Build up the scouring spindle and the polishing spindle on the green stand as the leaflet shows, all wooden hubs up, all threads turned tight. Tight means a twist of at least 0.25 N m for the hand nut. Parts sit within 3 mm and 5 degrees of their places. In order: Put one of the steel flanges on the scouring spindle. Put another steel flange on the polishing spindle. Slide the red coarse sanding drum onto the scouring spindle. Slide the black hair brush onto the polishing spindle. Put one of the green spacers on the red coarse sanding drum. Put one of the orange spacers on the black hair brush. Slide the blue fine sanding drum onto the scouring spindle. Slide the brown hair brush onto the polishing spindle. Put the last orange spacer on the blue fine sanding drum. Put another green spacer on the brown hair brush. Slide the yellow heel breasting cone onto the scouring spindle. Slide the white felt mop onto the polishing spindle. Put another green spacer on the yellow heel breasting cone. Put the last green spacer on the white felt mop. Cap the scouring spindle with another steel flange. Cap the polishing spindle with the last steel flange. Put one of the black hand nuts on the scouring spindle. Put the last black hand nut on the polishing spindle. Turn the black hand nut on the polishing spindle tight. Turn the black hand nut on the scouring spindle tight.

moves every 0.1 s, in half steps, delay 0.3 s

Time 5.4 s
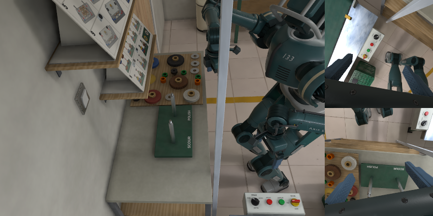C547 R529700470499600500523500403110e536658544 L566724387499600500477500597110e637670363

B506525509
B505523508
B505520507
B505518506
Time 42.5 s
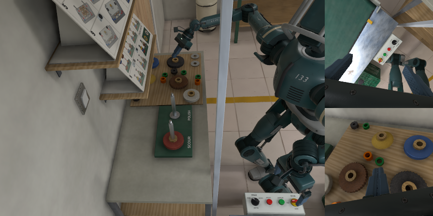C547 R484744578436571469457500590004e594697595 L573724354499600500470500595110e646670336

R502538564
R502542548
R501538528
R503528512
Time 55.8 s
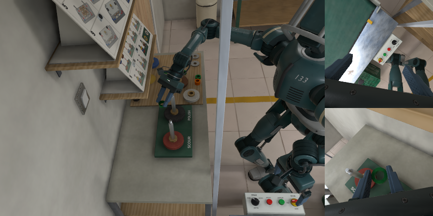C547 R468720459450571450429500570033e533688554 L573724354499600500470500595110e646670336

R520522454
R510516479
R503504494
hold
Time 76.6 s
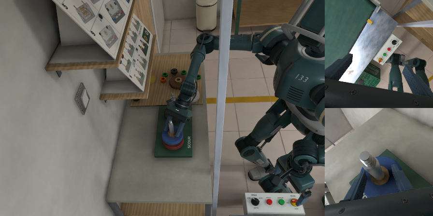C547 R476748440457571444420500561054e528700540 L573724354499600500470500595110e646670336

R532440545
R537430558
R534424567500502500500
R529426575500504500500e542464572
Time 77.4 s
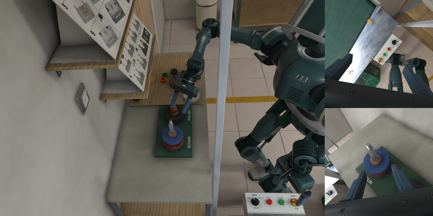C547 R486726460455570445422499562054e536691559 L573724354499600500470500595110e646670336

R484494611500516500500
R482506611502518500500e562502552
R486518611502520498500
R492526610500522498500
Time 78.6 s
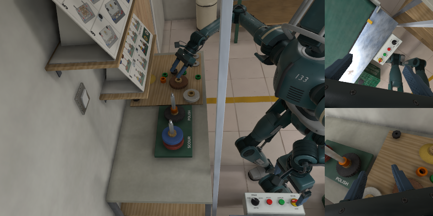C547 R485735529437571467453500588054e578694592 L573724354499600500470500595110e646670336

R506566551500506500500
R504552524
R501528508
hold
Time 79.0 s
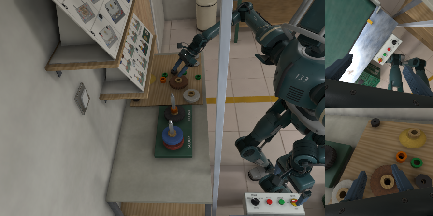C547 R486750547434571473462500592054e588694594 L573724354499600500470500595110e646670336

hold
R500500498
hold
R500504500
R500522500
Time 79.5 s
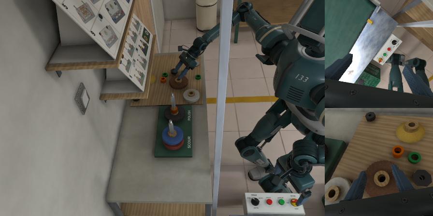C547 R487755549434571473462500593054e588694594 L573724354499600500470500595110e646670336

R500540500
R500542500
R500532500
R500518500
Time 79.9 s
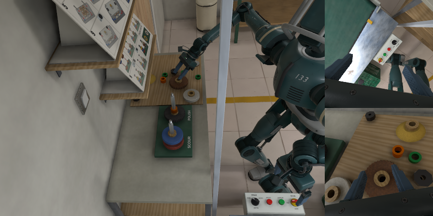C547 R487757549434571473462500593054e587694594 L573724354499600500470500595110e646670336

hold
hold
R500500500500500500460
R500500500500500500460
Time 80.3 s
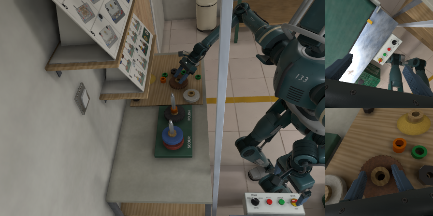C547 R487764548434571473462500593054e584694594 L573724354499600500470500595110e646670336

R500500500500500500460
R500500500500500500460
hold
hold
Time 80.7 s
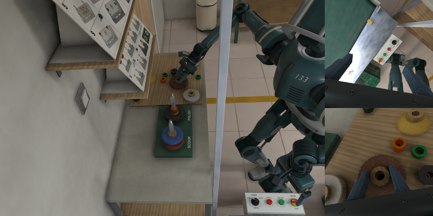C547 R487764548434571473462500593040e584694594 L573724354499600500470500595110e646670336

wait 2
R500478498
R499454492
R496430476e510504503
R494418459e502506500
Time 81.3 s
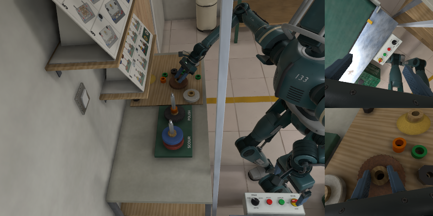C547 R487764548434571473462500593036e584694594 L573724354499600500470500595110e646670336

R493416447
R492420437500498500500
R490424429500494500500
R489428425500494500500
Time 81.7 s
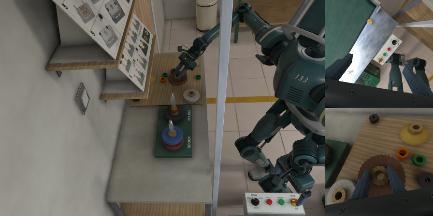C547 R486750544434571473462500593036e586695594 L573724354499600500470500595110e646670336

R489432421500494500500
R489436419500492500500
R489438417500492500500e434486470
R488442415500492500500e431478466 Le500496500
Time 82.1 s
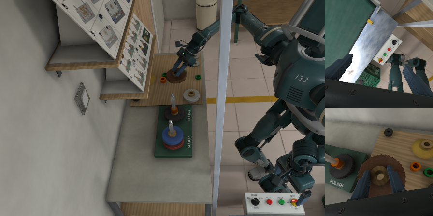C547 R484733529435571472460500592036e578695592 L573724354499600500470500595110e646670336

R488448411500492500500e429476460
R488456409500494502500e430480454
R488474405e430480448
R486492406498498500500
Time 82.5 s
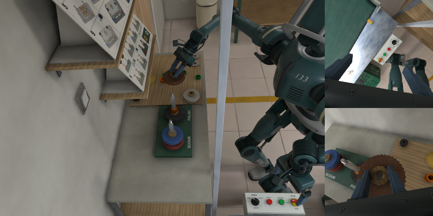C547 R482720511437571468454500589036e564692586 L573724354500600500470500595110e646670336

R490508427
R494518453
R498512478500500502500
hold
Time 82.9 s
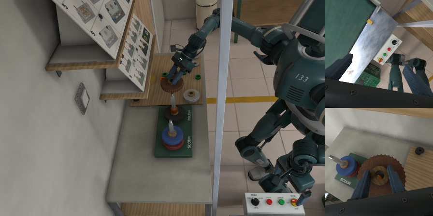C547 R480714490438571466452500588036e549688574 L573724354499600500470500595110e646670336

hold
hold
R500518500
R498536498
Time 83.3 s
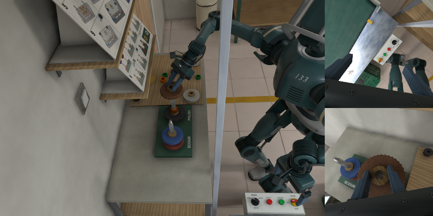C547 R479716484438571466452500588036e545688570 L573724354499600500470500595110e646670336

R498540500
R500538500
R502550500
R500568502
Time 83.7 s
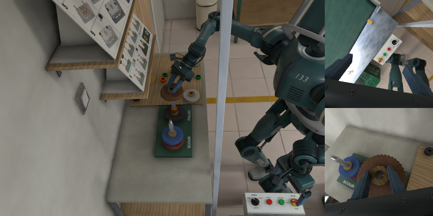C547 R479720483438571466452500587036e545689570 L573724354499600500470500595110e646670336

R500580502e500520502
R502580502
R502560502
R500538500500500500518
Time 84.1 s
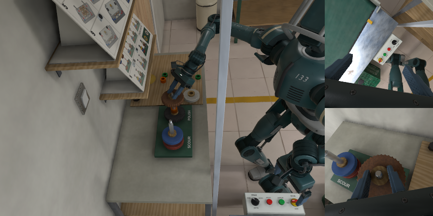C547 R479732483438571466452500587036e545693571 L573724354499600500470500595110e646670336

R500518500
hold
hold
hold
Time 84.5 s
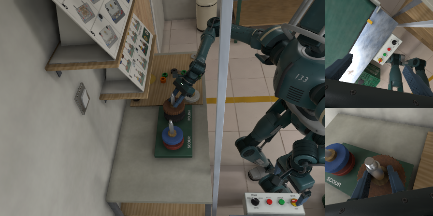C547 R479745483438570465451500587040e544697570 L573724354499600500470500595110e646670336

hold
R515486509
R532474521
R540472542
R537482562500498498500
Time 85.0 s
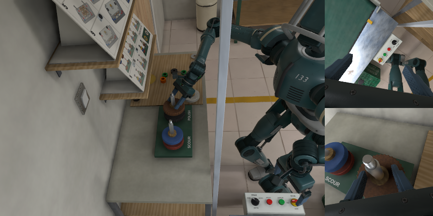C547 R479746483438570465451500587054e544697570 L573724354499600500470500595110e646670336

R517492584500496498500
R493500596500496500497
R477506600500496500497
R469510600500496500497
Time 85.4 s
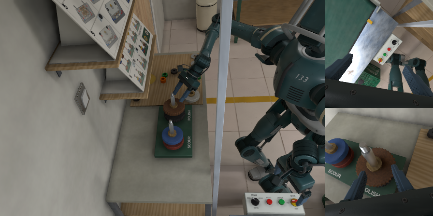C547 R486741492438571465451500587054e553696579 L573724354499600500470500595110e646670336

R465510597500496500500
R463510595500494500500
R461512595500492500500
R459516595500492500500
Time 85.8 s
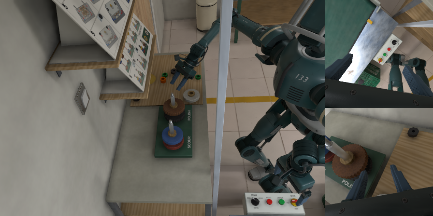C547 R482742514440571463448500586050e568695588 L573724354499600500470500595110e646670336

R460524591500492500500
R460534587502492500497
R463544581
R467550573502496502500
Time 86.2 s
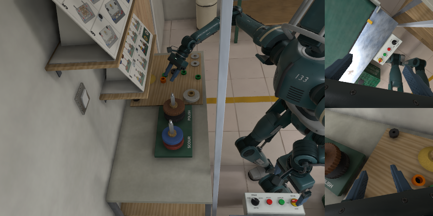C547 R474744534442571460444501583050e572695590 L573724354499600500470500595110e646670336

R479550550
R490542527500500500500
R495524510
hold
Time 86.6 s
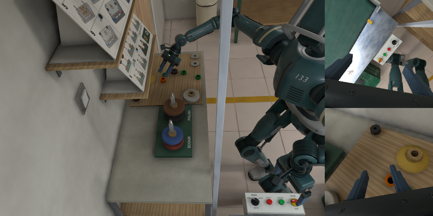C547 R465753552443571458440500580047e569697588 L573724354499600500470500595110e646670336

R500502500
hold
R502504500
R502520500500496500500
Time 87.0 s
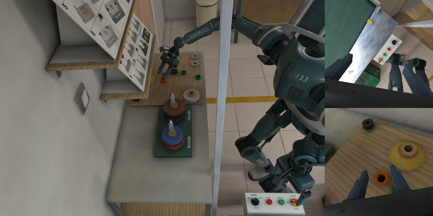C547 R464759556443571458440500580047e566698587 L573724354499600500470500595110e646670336

R502540500500494500500
R502544498
R500534500
R500518500
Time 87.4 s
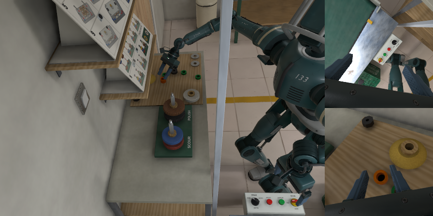C547 R464763556444571457439500579047e566699587 L573724354499600500470500595110e646670336

hold
hold
R500500500500500500460
R500500500500500500460
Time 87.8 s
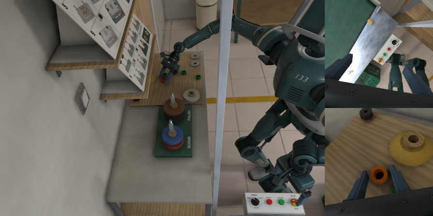C547 R464769556445571456438500579047e564701585 L573724354499600500470500595110e646670336

R500500500500500500460
R500500500500500500464
hold
hold
hold
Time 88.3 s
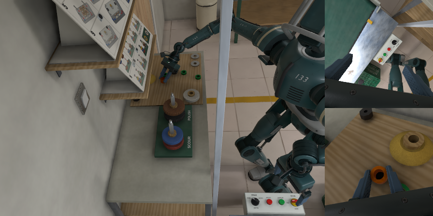C547 R464769556445571456438500579031e564701585 L573724354499600500470500595110e646670336

hold
R503478492
R504454478
R508436455
R510430433
R511430419500498500500
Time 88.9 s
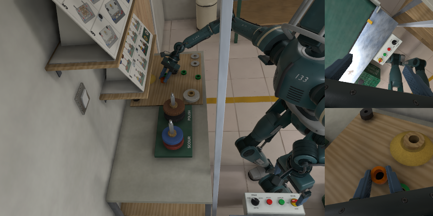C547 R464767555445571456438500579031e565700586 L573724355499600500470500595110e646670336

R510434413500496500500
R506438408500496500500
R504440406498496500500
R500440406498494500500
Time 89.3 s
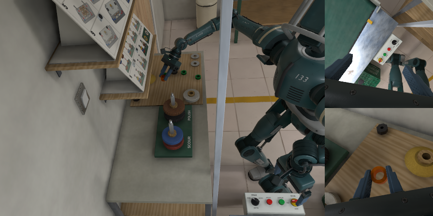C547 R467752542444571456438500578031e567697588 L573724354499600500470500595110e646670336

R498442405500492500500
R496444405500490500500e452488472
R497446401500490500500e451484467
R501452400500490500500e449486459
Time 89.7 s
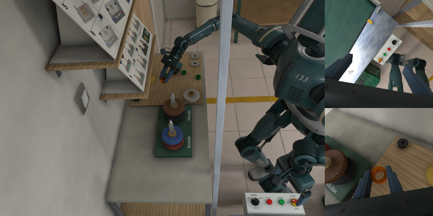C547 R468739522446571454435500576031e562696585 L573724354499600500470500595110e646670336

R505460398500488500500e452484458
R507466394498488500500e448486451
R512470393498490500500
R516476393500490500500
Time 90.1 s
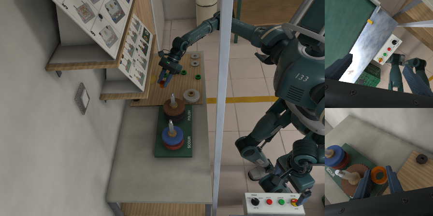C547 R468727500449571451430499571031e552693577 L573724354500600500470500595110e646669336

R518478393500490500500
R516478393500492500500
R516482393500494502500
R516494393500494502500e462486428
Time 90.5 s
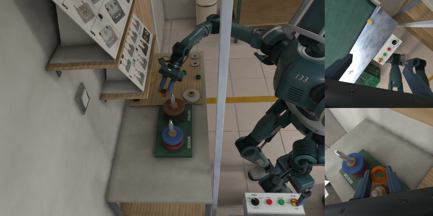C547 R471721477454571446424500565031e541690566 L573724354499600500470500595110e646670336

R515506399e466490427
R511516421e475496440
R507522448
R502512476
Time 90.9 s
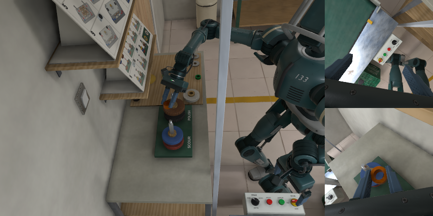C547 R474718453457571444421500561031e532688551 L573724354499600500470500595110e646670336

R501504494
hold
R502500500
R502504500
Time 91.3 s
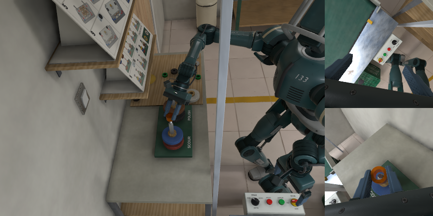C547 R476721441457571444421500561031e528688541 L573724354499600500470500595110e646670336

R500516498
R498530496
R498536496
R500534498
R502542500
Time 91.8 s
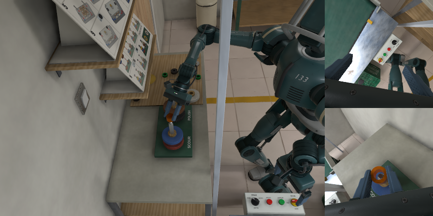C547 R476722441457571444421500561031e528688541 L573724354499600500470500595110e646670336

R500552500
R500564500
R500566500
R502550500
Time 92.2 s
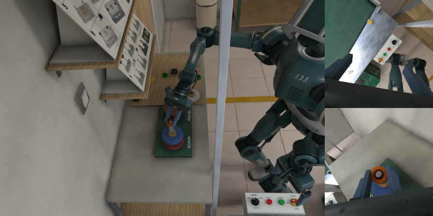C547 R476731440457571444421499561031e528692541 L573724354499600500470500595110e646670336

R502530500500500500517
R502514500
hold
hold
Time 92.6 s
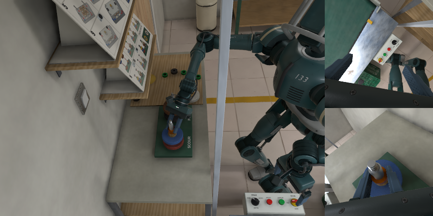C547 R476744440457571444421500561031e528698541 L573724354499600500470500595110e646670336

hold
hold
R511482515
R523464532e513476539
R537452554e521468558
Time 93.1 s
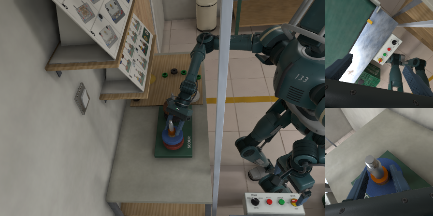C547 R476745440457571444420500561048e528699541 L573724354499600500470500595110e646670336

R550452569
R553462583500502498500
R550476595500504498500
R543494602500506498500
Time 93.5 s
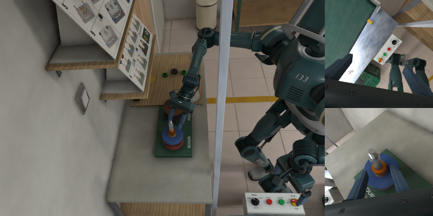C547 R481739447457570444421500561048e530695548 L573724354499600500470500595110e646670336

R535504606500508500500
R531512607500510500500
R526516609500512498500
R526518609500512498500
